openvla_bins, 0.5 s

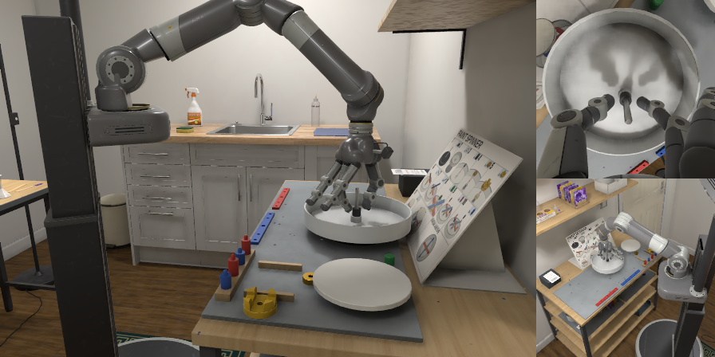R 229 62 1032, -1 99 17, -88 7 -46, 37, tips 0 -31 176, 30 123 159, 0 29 178, -30 123 159. Base. Camera 416, -2 -97 -25

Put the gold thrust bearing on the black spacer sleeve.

121 80 105 128 93 118 74 128 128 128 128 128 128 128 128 128 128 128 128 128 128 128
